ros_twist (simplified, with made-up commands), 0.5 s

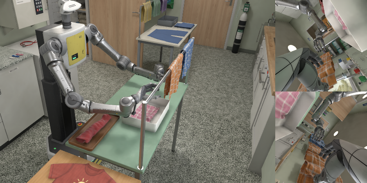R 818 -120 1062, 91 41 9, -42 89 19, 60, tips 12 13 134, 25 89 135, 7 89 136, -12 89 131. L 821 130 1041, 91 -41 9, 42 89 -19, 59, tips 12 -13 134, 25 -88 135, 7 -89 136, -12 -89 132. Base. Camera 1186 -1383 1847, -32 80 -51, 92 39 4

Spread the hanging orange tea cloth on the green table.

right_twist: {linear: {x: 0.070, y: 0.009, z: 0.000}, angular: {x: 0.00, y: 0.00, z: 0.01}}
right_gripper: {position: 0.060}
right_thumb: {thumb_x: 0.000, thumb_y: 0.000, thumb_z: 0.000}
right_index: {index_x: 0.000, index_y: 0.000, index_z: 0.000}
right_middle: {middle_x: 0.000, middle_y: 0.000, middle_z: 0.000}
right_ring: {ring_x: 0.000, ring_y: 0.000, ring_z: 0.000}
left_twist: {linear: {x: 0.069, y: -0.009, z: 0.000}, angular: {x: 0.00, y: 0.00, z: -0.01}}
left_gripper: {position: 0.059}
left_thumb: {thumb_x: 0.000, thumb_y: 0.000, thumb_z: 0.000}
left_index: {index_x: 0.000, index_y: 0.000, index_z: 0.000}
left_middle: {middle_x: 0.000, middle_y: 0.000, middle_z: 0.000}
left_ring: {ring_x: 0.000, ring_y: 0.000, ring_z: 0.000}
cmd_vel: {linear: {x: 0.000, y: 0.000}, angular: {z: 0.000}}
